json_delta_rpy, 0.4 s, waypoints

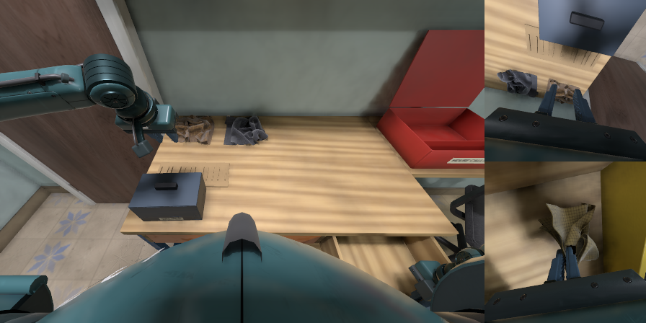R 124 -454 712, -21 5 -98, -98 0 21, 5. L 464 204 987, 43 1 -90, -1 100 0, 32. Base. Head 0 49. Camera 108 0 1296, 66 0 -75, 0 -100 0

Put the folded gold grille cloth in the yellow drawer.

{"right": {"position": {"x": 21.2, "y": -0.6, "z": -22.0}, "rotation": {"roll": 4.5, "pitch": 3.9, "yaw": 0.5}, "grip": 0.07}, "left": {"position": {"x": 0.0, "y": -0.1, "z": 0.1}}}
